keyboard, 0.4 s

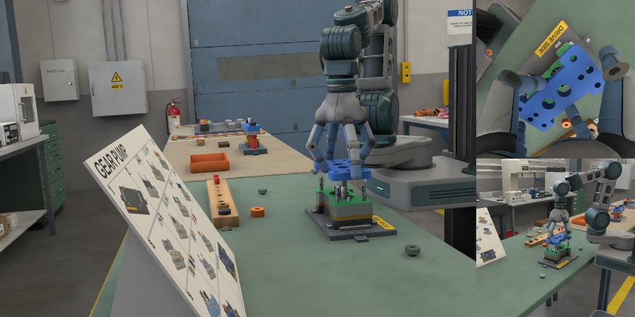R 216 192 1026, -2 100 1, -100 -2 -9, 50, tips 0 -33 156, 98 0 155, 0 36 157, -98 0 156. Base. Camera 1177, -1 16 99, 100 6 0

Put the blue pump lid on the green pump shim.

> d1 f4 w2 x15
